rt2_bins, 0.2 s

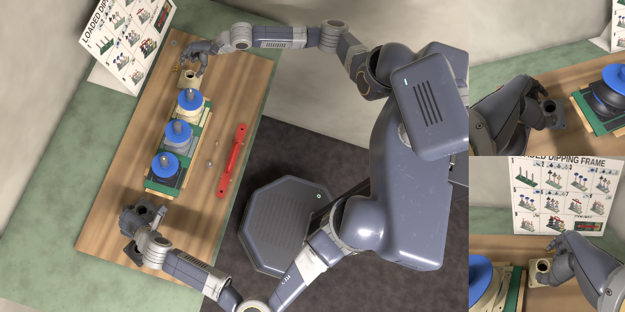R 635 -245 101, 17 47 -87, 94 -34 0, 35, tips 15 12 124, 15 82 126, 6 43 74, -10 40 66, -22 39 60. L 612 273 79, 0 -50 -87, -100 -1 0, 29, tips 15 -16 124, 15 -77 125, 6 -43 74, -10 -41 66, -22 -39 60. Base. Camera 378 457 1343, 1 -34 -94, -95 -30 10

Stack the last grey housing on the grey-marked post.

0 128 128 128 128 128 128 161 128 128 128 128 128 128 128 128 128 128 128 128 128 128 128 128 128 120 128 128 128 192 128 127 128 128 130 128 128 128 128 128 128 128 128 128 128 128 128 128
